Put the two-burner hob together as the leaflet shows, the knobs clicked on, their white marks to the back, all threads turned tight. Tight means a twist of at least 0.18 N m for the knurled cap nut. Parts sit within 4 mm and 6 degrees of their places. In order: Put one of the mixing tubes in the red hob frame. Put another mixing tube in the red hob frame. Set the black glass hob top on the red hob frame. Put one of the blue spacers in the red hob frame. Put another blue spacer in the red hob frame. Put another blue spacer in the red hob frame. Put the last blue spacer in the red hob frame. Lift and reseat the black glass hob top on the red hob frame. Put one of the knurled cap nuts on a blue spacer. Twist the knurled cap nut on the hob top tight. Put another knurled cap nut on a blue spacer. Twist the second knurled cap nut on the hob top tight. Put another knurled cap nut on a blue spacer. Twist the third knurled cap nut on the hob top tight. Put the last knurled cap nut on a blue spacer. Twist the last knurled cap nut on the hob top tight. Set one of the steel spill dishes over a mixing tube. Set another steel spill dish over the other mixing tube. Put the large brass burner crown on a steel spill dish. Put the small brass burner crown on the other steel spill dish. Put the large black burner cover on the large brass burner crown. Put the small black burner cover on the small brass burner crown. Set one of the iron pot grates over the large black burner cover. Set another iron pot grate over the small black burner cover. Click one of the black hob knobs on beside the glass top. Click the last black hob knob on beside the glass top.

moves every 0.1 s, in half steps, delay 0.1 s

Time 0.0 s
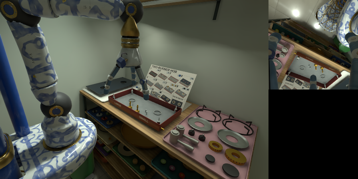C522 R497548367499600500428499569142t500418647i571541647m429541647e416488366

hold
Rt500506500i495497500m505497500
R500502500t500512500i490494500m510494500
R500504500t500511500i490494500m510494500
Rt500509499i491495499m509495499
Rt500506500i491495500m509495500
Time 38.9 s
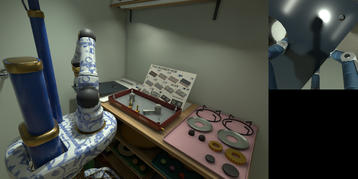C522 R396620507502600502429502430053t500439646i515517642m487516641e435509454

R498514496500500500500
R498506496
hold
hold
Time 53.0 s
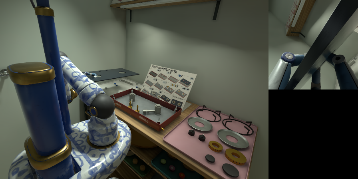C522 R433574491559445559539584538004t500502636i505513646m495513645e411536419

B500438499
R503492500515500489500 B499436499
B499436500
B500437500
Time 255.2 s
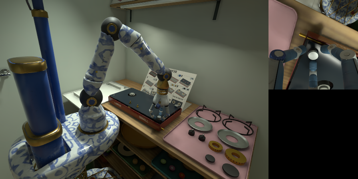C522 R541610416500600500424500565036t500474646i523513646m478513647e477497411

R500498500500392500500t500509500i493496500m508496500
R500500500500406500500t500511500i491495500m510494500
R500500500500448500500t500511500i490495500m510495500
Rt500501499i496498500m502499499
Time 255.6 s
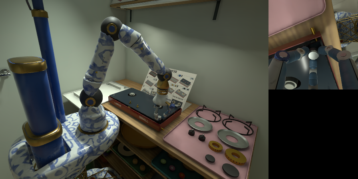C522 R542610416500600501400500505022t500482648i517510647m484509648e477497410

Rt500505496i495496496m508496495
Rt500510494i489493493m514493491
Rt500510495i491494494m513494493
Rt500509496i491495495m512495494
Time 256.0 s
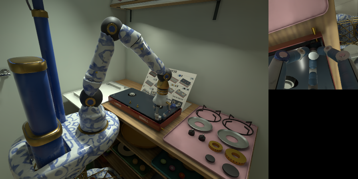C522 R542610416500600501400500505020t500482646i516509646m484508646e477497410

R498498499
Rt500509496m512494494
R498498499500532500500t500514493i485491491m517491490
R498498499500578500500t500517491i481489488m521489486
R498498499500602500500t500519490i478488486m524487484
R498498499500608500500t500519490
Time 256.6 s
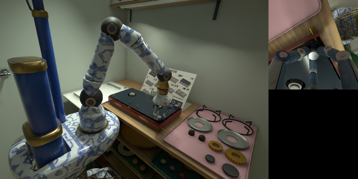C522 R542610416500600500409500542019t500483646i516509645m485508646e477497411

R497498500502608501500
R497498500503610500500e497500518
R497496500500610500500
R497496500500610500500
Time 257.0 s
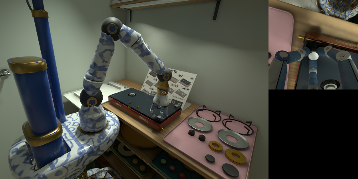C522 R542610416501600500470500595018t500483646i515509645m485508646e477497414

R497498500503608500500
R497496500503610500500
R499496502502608501500
R499496502502608501500
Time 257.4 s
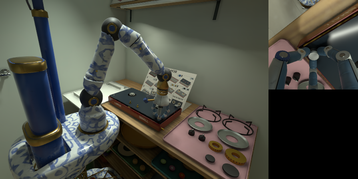C522 R542610416500600500551500586018t500483645i515509645m485508646e477497416

R499496502501610498500
R499496502501610498500
R499496502503608500500
R500496503503606500500
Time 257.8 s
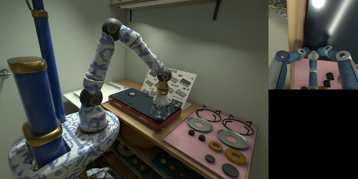C522 R541611416500600500598500520018t500484645i516509645m485508646e476498419

R499496502500606500500
R499496502500606500500
R500496500501594498500i478487486e496504519
R500496500501574498500
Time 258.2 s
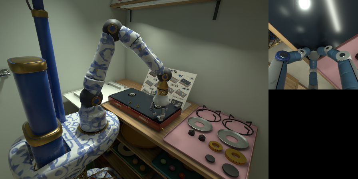C522 R541610416500600500577500437018t500484645i516509646m485508646e476498423

R500496500500564500500
R500496500500560500500
R500496500501560498500t500514493i481490489m519489489
R500496500501560498500t500512495i484491491m516491491
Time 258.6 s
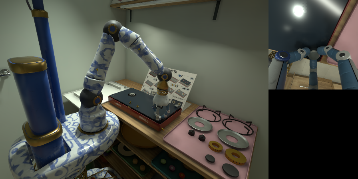C522 R541610416500600500544500410018t500484645i516509646m486509646e476499426

R500498500500560500500m516490491
R500498500500560500500i483492490
R500498500500560500500t500513494m515489491
R500498500500560500500i481493489
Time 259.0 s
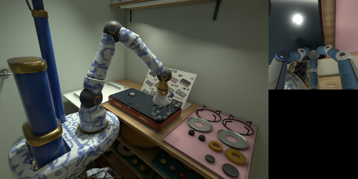C522 R541610416500600500499500400019t500483646i518508646m486510646e476500429

R501498498500560500500t500515492i478491487m517486488
R501498498500560500500t500516492i477491487m518486488
R500498497498560499500t500515492i478492487m517486488
R498498499498560499500t500517491i475491486m519484487
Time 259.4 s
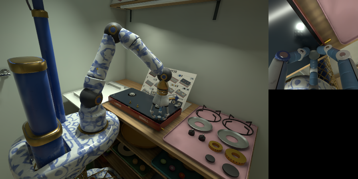C522 R542610417500600501455501411019t500483646i518507646m487510646e476501433

R498498499500560500500t500519490i473492484m519483485
R500498497500560500500m518481485e502514531
R500496497499560502500i472495484
R498496499499560502500i472496485m517480486
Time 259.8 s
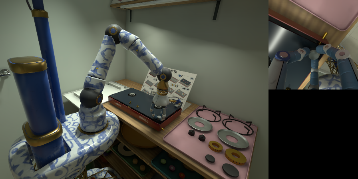C522 R542610417501600500420501441018t500483646i518504645m488511645e476504439

R498496499500544500500
Ri471498485m516478485
hold
R500500500500500500500t501518490i470500484m515476485
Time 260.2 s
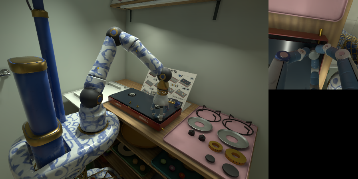C522 R542610417501600500407501462018t500483646i518504645m489512645e476505441

hold
Rt501518490i470501484m514475485
hold
Rt501518490i469502484m514473484
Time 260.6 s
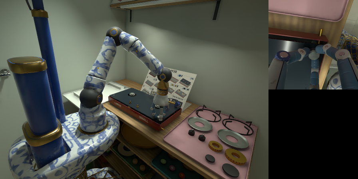C522 R542611416501600501408501461018t500484646i518504645m489512645e476505441

Rt501515492i473497486m516479486
R498498499t500507497i490498496m506490496
R498496499t500499500i501500500m500501500
Rt500499500i501501500m499501500
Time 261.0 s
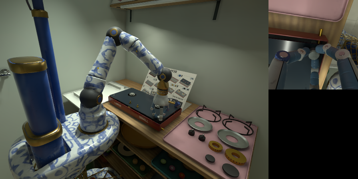C522 R542610416501600501408501462022t500481646i520503646m488513646e476505441

R500496500t500499500i501502500m498501500
Rt500499500i501502500m498500500
Rt500496500i503503500m496501500
Rt500493499i504507500m492501500
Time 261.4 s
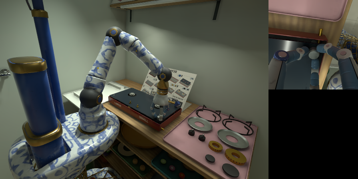C522 R542610416501600500407501462026t500479647i522506646m485514646e476505441

Rt500494500i502507501
Ri500505501m494500500
hold
R500498500i499501500
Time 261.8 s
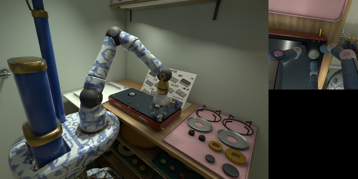C522 R542610416501600500407501462037t500474646i523512647m478514646e476505441

R500482500
R500462500
R498456499
R498460499
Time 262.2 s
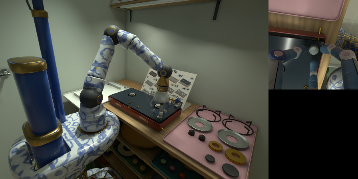C522 R542603416501600500408501462037t500474646i523513646m477514646e472503439

R500474500
hold
hold
hold
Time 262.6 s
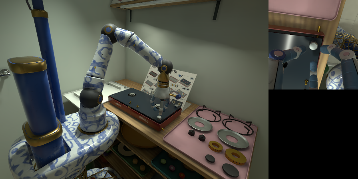C522 R542600416501600500408501462037t500474646i523513646m477514646e471502439

B498504502
B495512505
B493517507
B493516507
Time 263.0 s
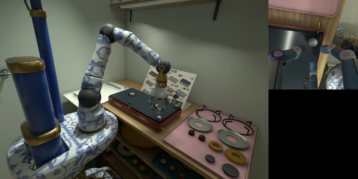C522 R536600421501600500408501460037t500474646i523513646m477514646e466502441

hold
hold
hold
hold
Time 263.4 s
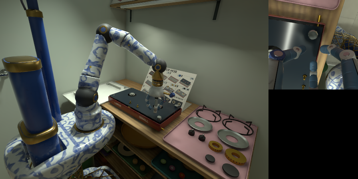C522 R535600421501600500408501460037t500474646i523513646m477514646e463502442

R496478505t500501500m500499500
R495462516500498500500t500503499i496498499m502498499
R484472545500486500500t500501500i499500500m500499500
R476492574502474501500
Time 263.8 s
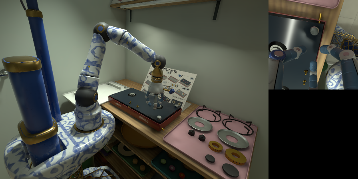C522 R532594428501600500412501453034t500475646i521512646m478513646e458500441

R471502590503470500500i501501501
R468506595503468500500m500500501
R467506597503468500500
R469506596503470500500
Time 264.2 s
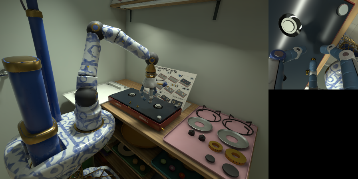C522 R526595447501600502423502436035t500475646i522513647m478513647e451499442

R468506595503470500500
R468506595503470500500
R468506598503468500500
R469506596503468500500
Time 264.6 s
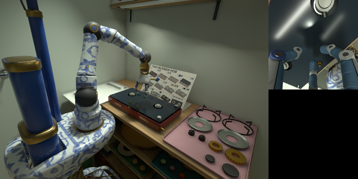C522 R518597472501600503444503417035t500475646i522513647m478513647e446501446

R468506595504470498500
R467506597504470498500
R468504598501470498500
R469506596501470498500
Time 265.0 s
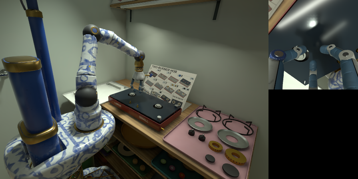C522 R511598491502600504462504408035t500475646i522513647m478513647e443505452

R469506596504470498500
R469504596504470498500
R469504596504468498500
R469506596504468498500
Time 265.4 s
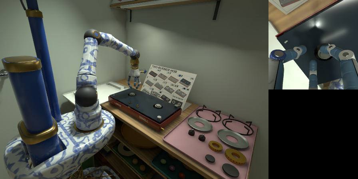C522 R504600512502600505485506401035t500475646i522513647m478513647e442510460

R469506596502470497500
R470506599502470497500
R468506598504470498500
R471504595505470496500
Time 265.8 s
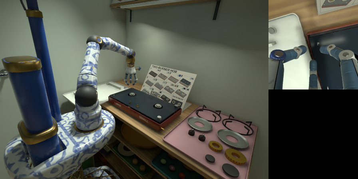C522 R496602534502600507509506401035t500475646i522513647m478513647e442519470

R472504596504470495500
R471506598502470497500
R471508598504468498500
R473514592504468498500
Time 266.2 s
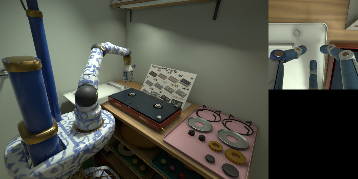C522 R489603556503600508533507406035t500475646i522513647m478513647e446532480

R479532574502476497500
R486548554504486498500
R493548530503494500500
R501540508
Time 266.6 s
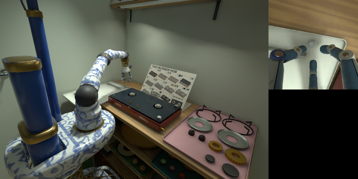C522 R485612568503600509545507411035t500475646i522513647m478513647e451546487

R502522501
R500506500
hold
hold
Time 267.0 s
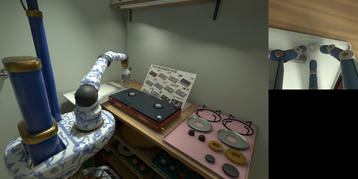C522 R485615568503599510544507411035t500475646i522513647m478513647e451547487

R500520497497498500500
R496540495494498501500
R498546496
R500542497
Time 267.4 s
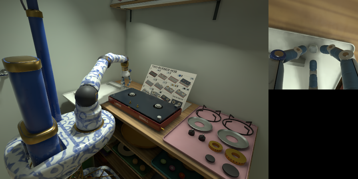C522 R484622567502600507545505411035t500475646i522513647m478513647e451550488

R500532500
R500522500
hold
R500502500
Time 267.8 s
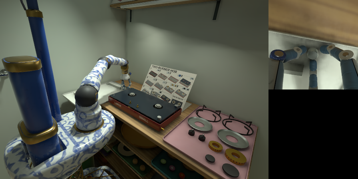C522 R484628567502600507545505411035t500475646i522513647m478513647e450551488

hold
Rt500505500i495497500m505497500
Rt500511500i490494500m510494500
Rt500512500i489493500m511494500
Rt500501499i497498498m503498498
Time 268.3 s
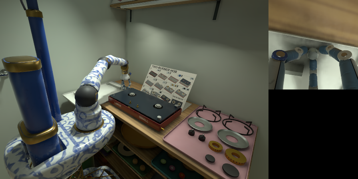C522 R484627567502600507545506411022t500482647i516509648m483510648e450551489

Rt500503497i494497495m506496496
Rt500506495i490494493m510494493
Rt500505497i494497496m506496496
Ri495498498
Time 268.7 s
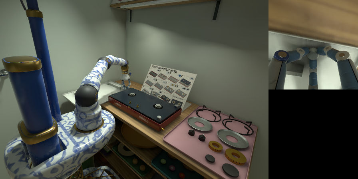C522 R484628567502600507545505411020t500481646i515508646m484509646e450551489

hold
hold
R500476500t500504499
R501450496
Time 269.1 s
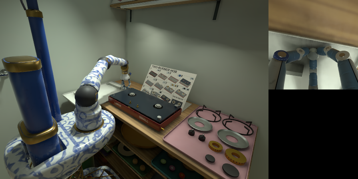C522 R484627567502600507545505411021t500481645i516509646m484509646e450551488

R506432477499498502500e491460486
R514426461499492502500
R523436438500480500500
R530454418498470499500t500506498i493496497m508495497
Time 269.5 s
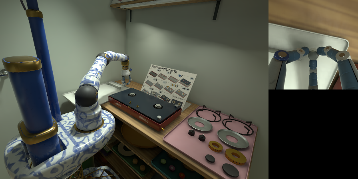C522 R487613561502600508550506413021t500481646i516509646m484509646e447537483

R533466407497468500500t500507497i492496496m509494496
R534470406497470500500
R535472404497470500500
R535472404497468500500
